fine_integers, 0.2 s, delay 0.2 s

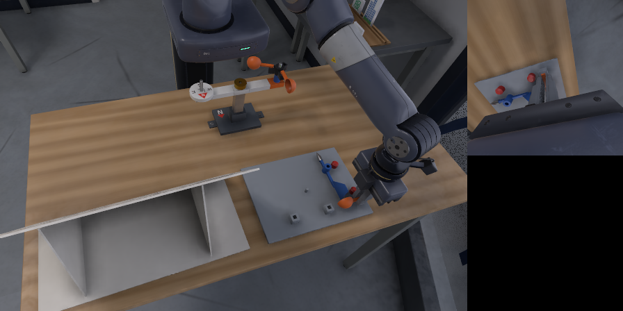R 698 198 38, 1 1 -100, 100 -1 1, 7. Base. Camera 909 -227 665, -53 23 -82, 31 95 7
69762,19830,3812,-22327,-22061,-169,689,0,0,0

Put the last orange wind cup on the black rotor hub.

69608,19822,6488,-22473,-21914,-137,0,10,4,-1
